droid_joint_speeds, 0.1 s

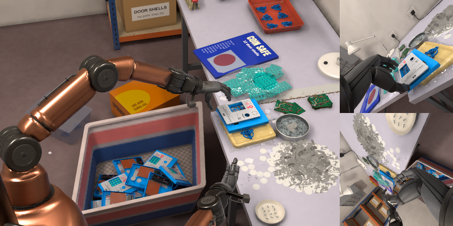R joints 27 83 59 78 -23 8 111, 665 80 134, 49 80 34, 19 29 -94, 45, tips 13 11 105, 18 68 105, 3 68 105, -10 68 102. L joints 22 55 -7 62 83 11 -101, 708 414 88, 35 -2 -94, -93 -13 -34, 56, tips 12 -5 105, 18 -74 105, 3 -74 105, -10 -75 102. Torso joints 14. Camera 283 -954 1419, 12 71 -70, 98 -19 -2

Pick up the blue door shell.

[0.00, 0.01, 0.00, 0.00, 0.00, 0.00, 0.00, 0.44, 0.000, 0.000, 0.000, 0.000, 0.000, 0.000, 0.000, 0.000, 0.000, 0.000, 0.000, 0.000, -0.55, 0.49, -1.32, -0.75, -0.93, 0.70, 1.95, 0.30, 0.000, 0.000, 0.000, 0.000, 0.000, 0.000, 0.000, 0.000, 0.000, 0.000, 0.000, 0.000, 0.004]
